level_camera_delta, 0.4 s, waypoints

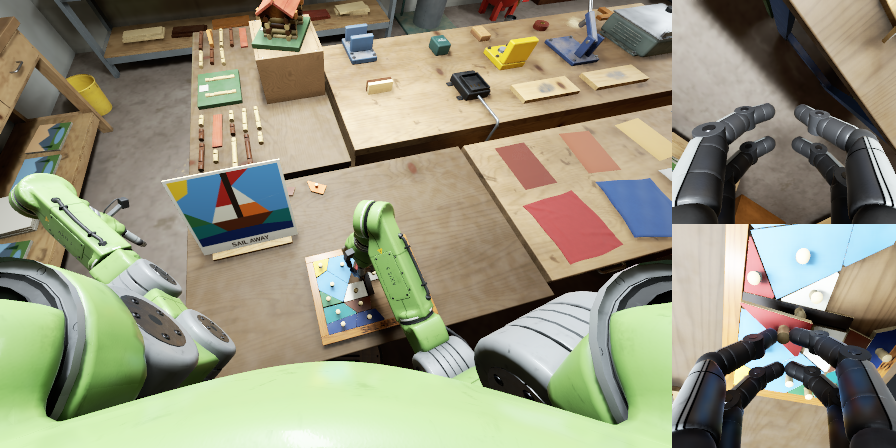R 61 711 245, -8 100 -4, 49 0 -87, 9, tips 18 -13 146, 18 12 146, -18 8 144, -18 -7 144. L -587 676 288, 0 100 0, 87 0 -49, 17, tips 18 17 146, 18 -16 146, -18 -16 146, -18 16 146. Base. Head 0 62. Camera 787, 0 88 47, 100 0 0

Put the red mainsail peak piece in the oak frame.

R489506483499491501491t500505498i500494498m500499499r500502499 L500501502500500500501t500500500i500500500m500501500r500500500 B500500500 E501499
